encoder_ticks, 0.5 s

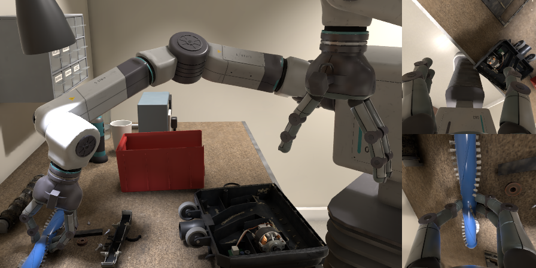R joints -60 134 43 59 -77 60 54, 712 -500 29, 24 -24 -94, -66 67 -34, 20, tips 0 -19 144, 12 17 146, -12 19 147. L joints 116 17 -81 80 -75 107 -24, 490 -13 281, 0 0 -100, 0 -100 0, 126, tips 0 75 145, 12 -74 147, -12 -74 147. Torso joints 233. Camera 1005 203 486, -70 -64 -31, -68 74 0
1364,3567,2539,2724,1167,2730,2664,20,0,-19,144,12,17,146,-12,19,147,3368,2241,1129,2954,1192,3262,1778,126,0,75,145,12,-74,147,-12,-74,147,233

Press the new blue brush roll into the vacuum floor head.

1457,3532,2527,2806,1155,2771,2639,5,0,9,130,12,-5,136,-12,-6,136,3368,2241,1129,2955,1193,3262,1779,126,0,75,145,12,-74,147,-12,-74,147,233
